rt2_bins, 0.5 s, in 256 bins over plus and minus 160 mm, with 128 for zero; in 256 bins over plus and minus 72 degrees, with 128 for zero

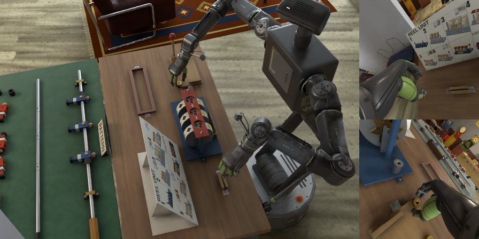R 423 -381 882, -1 0 -100, 93 38 -1, 37, tips 15 21 124, 23 73 125, 6 73 126, -10 40 66, -22 39 59. L 470 314 1081, 1 -1 -100, -98 -21 -1, 34, tips 15 -23 124, 24 -72 125, 7 -71 126, -10 -40 66, -21 -39 60. Base. Camera 884 1036 2392, -19 -60 -77, -94 35 -4

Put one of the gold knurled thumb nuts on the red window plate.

0 128 127 119 128 128 128 155 128 128 128 128 128 128 128 128 128 128 128 128 128 128 128 128 128 128 128 128 128 166 128 128 128 128 128 128 128 128 128 128 128 128 128 128 128 128 128 128
